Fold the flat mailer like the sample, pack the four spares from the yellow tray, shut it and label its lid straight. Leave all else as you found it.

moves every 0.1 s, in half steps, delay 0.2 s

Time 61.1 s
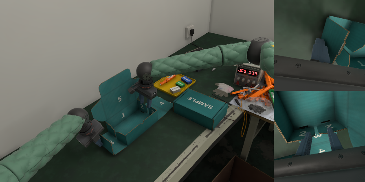C536 R493684470492599508427488567039e623615464 L439692416517597519566474570000e406604287

L535462531524494518540
L525478521517496510540
L511492509508498502540
L503500499501500498540
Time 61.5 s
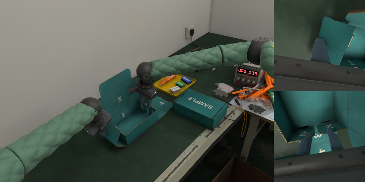C536 R493684470492599508427488567039e623615464 L445682422500596529567479571000e407596291

L501502498500500500533
hold
L503502499505500498506
Re494506499 L508510507528494491500e489528466
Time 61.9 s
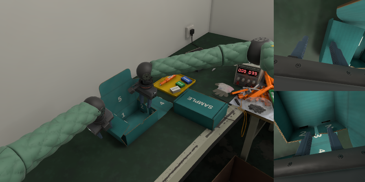C536 R493684470492599508427488567039e623615464 L447681423499595532567477571058e407595291

L514516515551490487494
L522512522549488495500
L530508524531490506478
L533502528513492514500
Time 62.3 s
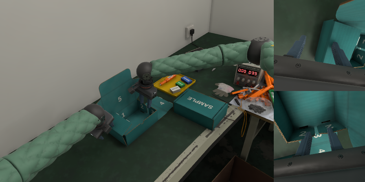C536 R494684470492599508427488567039e623615464 L448682426502584554561456566058e405604283

L527504522495496520491
L522512517480498528500e525474581
L515522511471500532500e531458591
L509516505478500519500
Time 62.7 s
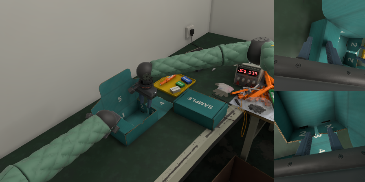C536 R494684470492599508427488567039e623614464 L454682432489579560563459566034e408604293

L503506499491500508500
hold
hold
L499502497
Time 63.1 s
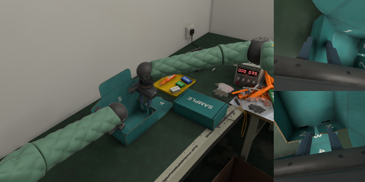C536 R494684470492599508427488567039e623614464 L456685433479584550567475570033e410600300

L499504497497500501500
L499516497491500508500
L499528497480500519488
L499536497476500523500
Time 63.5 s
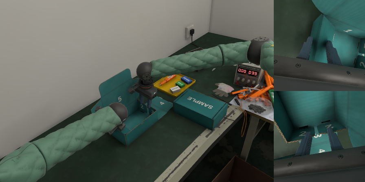C536 R494684470492599508427488567039e623614464 L456685433478585548567477570033e411600303

L496536495478500522481
L493534492486498513500e519500536
L493534492495500504491
L495528493
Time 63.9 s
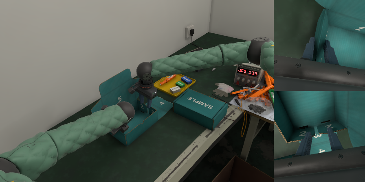C536 R494684470492599508427488567039e623614464 L456691433466587536569497572018e415598311

L498522496
L498522496
L499532497
L499536497
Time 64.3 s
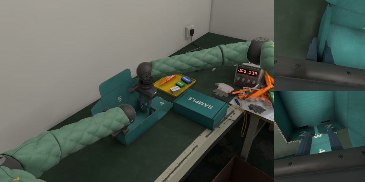C536 R494684470492599508427488567039e623615464 L455695432464587535569500572010e416600313

L499536497
L498536499
L497532498502500501500
hold
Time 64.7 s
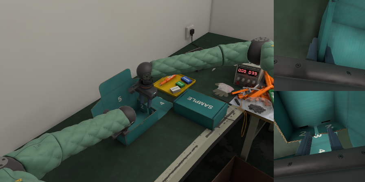C536 R494684470492599508427488567039e623615464 L455698432465587533569500572010e416601313

hold
L496514500e501504507
L496506500
L496516500
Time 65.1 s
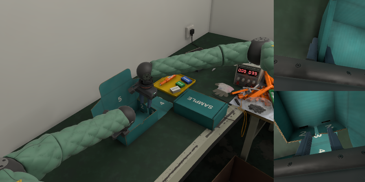C536 R494684470492599508427488567039e623615464 L455698432466588532569500572010e416601313

L496532500
L496534500
L496534500
hold
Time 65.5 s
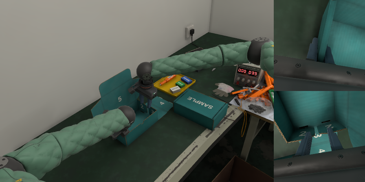C536 R494684470492599508427488567039e623615464 L455698432466588532569500572010e416602313

hold
L495504502506500506497
L495480502506500506497e498488499
L495476502
L497482501504500505495
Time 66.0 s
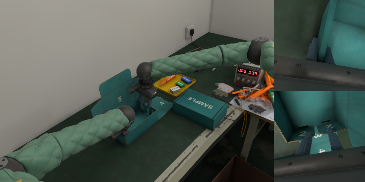C536 R494684470492599508427488567039e623614464 L455697431466588532569500572009e416601313

L498498499506500501495
L498504499
R502514492498500499500 L498512499
L498518499
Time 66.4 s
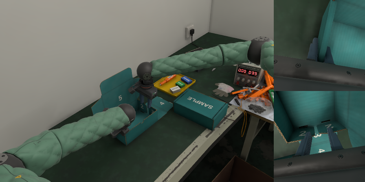C536 R494684470492599509427488567039e623614464 L455696432465588532569501572008e416600313

L498530499
L498540499e506524510
L498542499
L498544499
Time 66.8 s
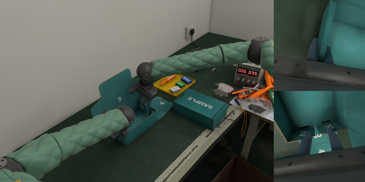C536 R493684470491599509427488567039e623614464 L455698432467588533570500572008e416601312

L498544499504498505500
hold
hold
hold
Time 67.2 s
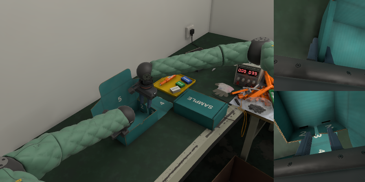C536 R493684470492599509427488567039e623615464 L455698432466588533570500572008e416601313

hold
L498522499
L498508499
L498524499
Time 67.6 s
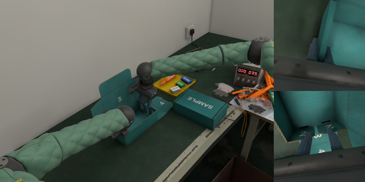C536 R493684470492599508427488567039e623615464 L455698432466588533570500572009e416601313

R505514496 L500544500e508526514
L500548500
hold
L498548499
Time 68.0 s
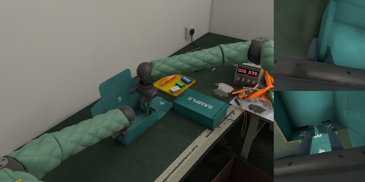C536 R494684470491599509427488567039e623614464 L455698432466588533570500572009e416601313

hold
hold
R511486501498508499461 L498532499504498505507
R520464509497520498500 L498518499
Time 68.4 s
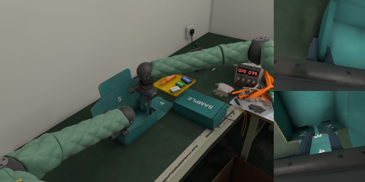C536 R494684470492599508427488567039e623614464 L455698432466588533570500572009e416601313

R536466522494540499500 L498514499
R552484534492556498500
R561498539490564497500 L500514500
R558502540490566497500e535500499
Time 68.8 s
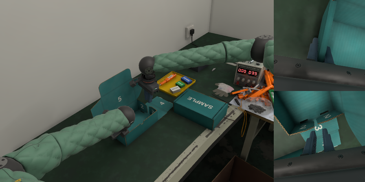C536 R499679474494600507443491582005e627613464 L455698432466588533570500572009e416601313

R554506542491566495500e526502499
R549512544493566496500e522506498
R537530544497566498500e513512498
R529544546498566499500
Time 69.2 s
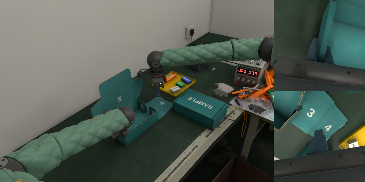C536 R513680485499600501496499600000e637613464 L455698432466588533569500572009e416602313

R524550551500566500500
R523556550500566500500
R521556549500566500500e495526497
R518552545500560500500e492520498
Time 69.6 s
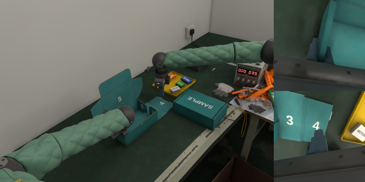C536 R518689494500600500539500592000e639616463 L455698432466588533569500572009e416602313

R512532527502538501500
R503510506502512501500
hold
hold
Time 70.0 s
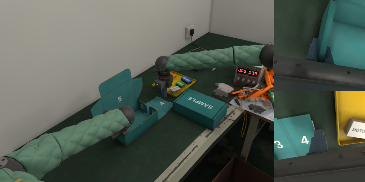C536 R521697502500600500569500572000e639621463 L455698432466588533569500572009e416601312

hold
hold
R501500498
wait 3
R503514495500502500500
R504526489500504500500
R499522486
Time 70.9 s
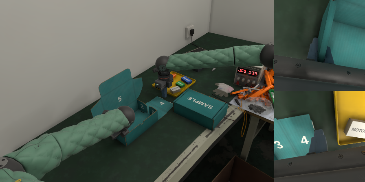C536 R521698502500600500569500572000e639621463 L455698432466588533569500572009e416602313

R491506488500502500500
R490502490
R493500492500500500500
R493488492
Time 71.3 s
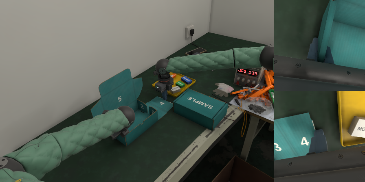C536 R521701501500600500571500571000e639622462 L455698432466588533569500572009e416602313

R492476491
R487462486
R481456480
R475456475
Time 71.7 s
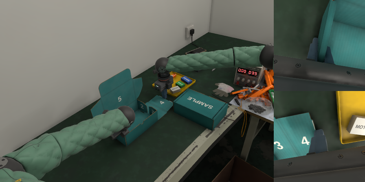C536 R521697500501600501571499571000e639621463 L455698432466588533569500572009e416602312

R477462476e485486503
R499480497e499488502
R524508523
R526548524
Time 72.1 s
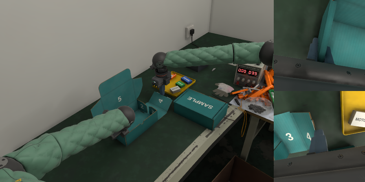C536 R518688498501600501570499571000e638617463 L455698432466588533569500572009e416602313

R511572509
R498556495
R492518491
R493500492
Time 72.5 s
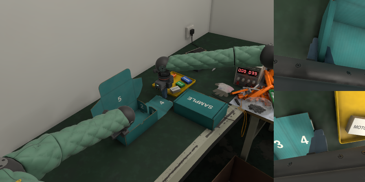C536 R521699501500600500570500571000e639621463 L455698432466588532569500572009e416602312

R495496493
R495488493498500503500
R493478492493500508500
R489468487486500513500e507496499
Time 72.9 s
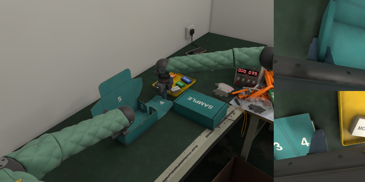C536 R521699500499600500571501571000e639622462 L455698432466588532569500572009e416602313

R485462482479500520500e512496500
R479462477477500524500e513506498
R474468474478500522500
R467478465484500516500
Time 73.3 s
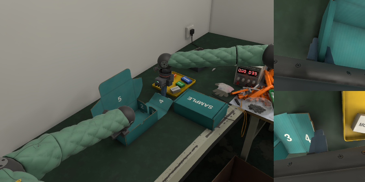C536 R518692498487598486569519569000e643622462 L455698432466588532569500572009e416602312

R463488460490500510500
R475494472
hold
R499498497499500502500
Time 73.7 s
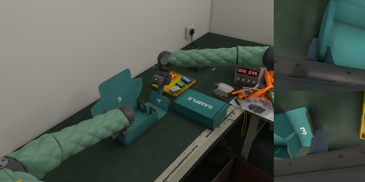C536 R512689491479595478567530567000e642624462 L455698432466588532569500572009e416602313

hold
R499500497
hold
hold
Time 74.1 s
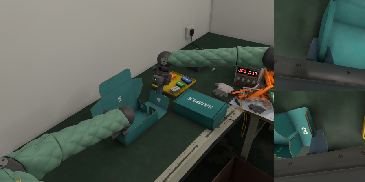C536 R512689491478595478567531567000e642624462 L455698432466588532569500572009e416602313

R485506489498498503500
R474516481497496505500
R479532481496498502500
R487542486497500501500
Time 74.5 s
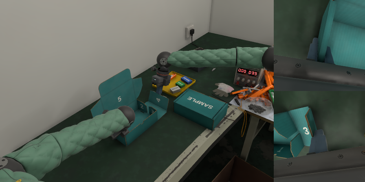C536 R510689490477595477566533568000e642624462 L455698432466588532569500572009e416602313

R495534493501500498500
R496510495506500494500e486496501
R492484491509500492500e481478505
R487462483514502492500
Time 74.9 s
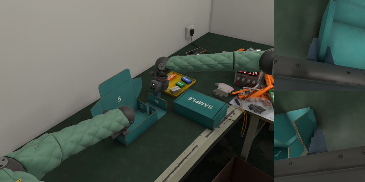C536 R508695489478595477566532568000e639628461 L455698432466588532569500572009e416602313

R479450477520504497500
R473448471525504505500
R467454465522506517500
R466464462517506523540
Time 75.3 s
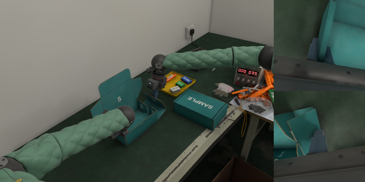C536 R505687485481598489568521570000e637622463 L455698432466588532569500572009e416602313

R480480475509504517540
R491492488502502508540
R498500496499500502540
R499502497500500500520
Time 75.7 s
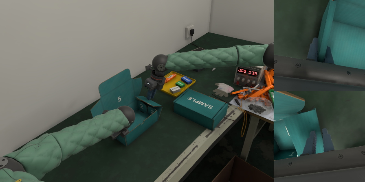C536 R500681480469595500568523570038e641621462 L455698432466588532569500572009e416602313

hold
R499504497500500504506
R492510491490504529500
R485516482485510551494e563546483
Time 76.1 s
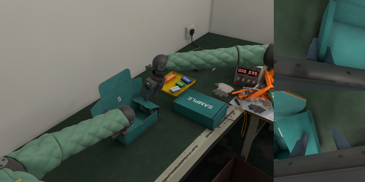C536 R500681480468595500568523570064e641621462 L455698432466588532569500572009e416602313

R479514477493514549500e553538484
R474506469506512531478
R470502467515508513500
R477502471520504497492
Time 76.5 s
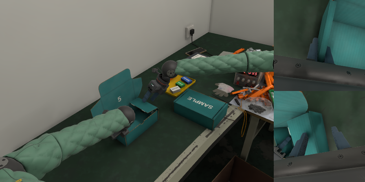C536 R495682476440580498562547563048e652627460 L455698432466588532569500572009e416602313

R482512476527502481500
R487522483532500472500
R492518491521500480500
R498506496
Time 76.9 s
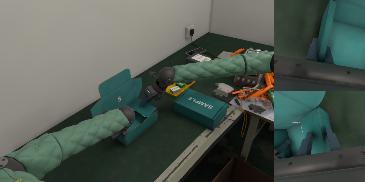C536 R491683470445582514566533568034e648628460 L455698432466588532569500572009e416602313

R503504499502500497497
R501502498501500498490
R499502497
R497500494500500500508
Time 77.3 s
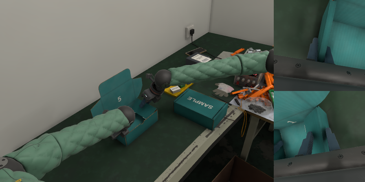C536 R491685471450585519568524570025e643627461 L455698432466588532569500572009e416602313

hold
hold
hold
hold
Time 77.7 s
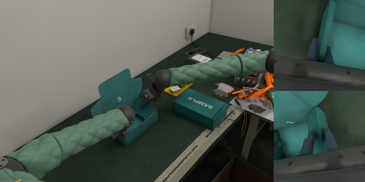C536 R490685470451585520568523570034e643627461 L455698432466588532569500572009e416602313

hold
R499516497509500492497
R499530497520500481490
R500536500523500479490e456496505
